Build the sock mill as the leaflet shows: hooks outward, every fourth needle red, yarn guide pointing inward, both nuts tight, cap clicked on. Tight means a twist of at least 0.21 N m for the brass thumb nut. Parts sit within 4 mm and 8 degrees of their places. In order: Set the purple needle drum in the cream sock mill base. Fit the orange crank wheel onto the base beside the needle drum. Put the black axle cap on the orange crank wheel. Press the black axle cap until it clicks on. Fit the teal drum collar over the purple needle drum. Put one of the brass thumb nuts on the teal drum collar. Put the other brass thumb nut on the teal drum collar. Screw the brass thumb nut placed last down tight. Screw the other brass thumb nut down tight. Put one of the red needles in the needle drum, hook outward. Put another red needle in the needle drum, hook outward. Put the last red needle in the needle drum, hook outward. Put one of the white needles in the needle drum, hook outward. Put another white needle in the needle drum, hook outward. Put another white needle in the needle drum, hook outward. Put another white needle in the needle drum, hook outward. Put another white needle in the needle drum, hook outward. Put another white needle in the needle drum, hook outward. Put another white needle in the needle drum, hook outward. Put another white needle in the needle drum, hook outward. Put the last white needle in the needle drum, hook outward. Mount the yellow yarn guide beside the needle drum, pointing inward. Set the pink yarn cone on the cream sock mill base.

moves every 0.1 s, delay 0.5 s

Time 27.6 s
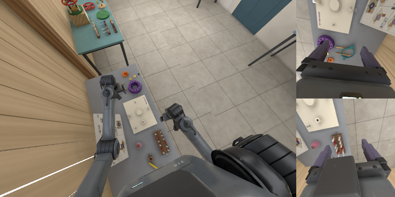C571 R538685274500600500592500540094e592642203 L444680316500600500408500460094e453636227 E477571

hold
B500500497
B501501489
B503501479
B505502468
B506503458
B507503450
B508503442
B509503435
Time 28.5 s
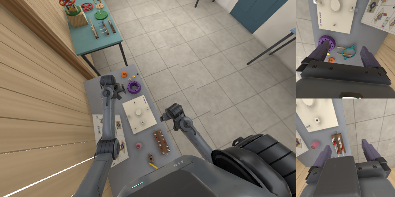C571 R538685274500600500592500540094e592642203 L444680316500600500408500460094e453636227 E477571

B510504430
B510504426
B510504424
B510504423
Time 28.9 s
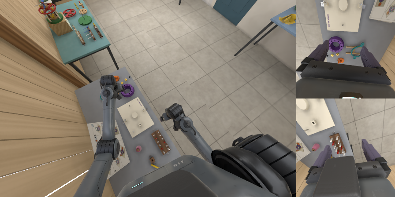C571 R538685274500600500592500540094e592642203 L444680316500600500408500460094e453636227 E477571

B511504423
B511504425
B510504429
B509504433
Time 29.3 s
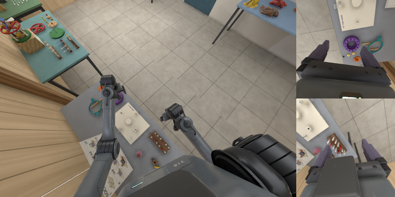C571 R538685274500600500592500540094e592642203 L444680316500600500408500460094e453636227 E477571

B508503440
B507503447
B506503456
B505502465
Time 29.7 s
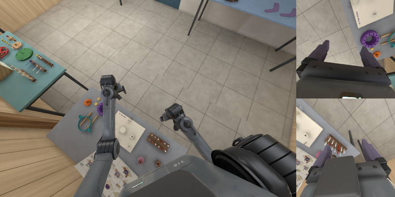C571 R538685274500600500592500540094e592642202 L444680316500600500408500460094e453636227 E477571

B503501475
B501500485
hold
hold
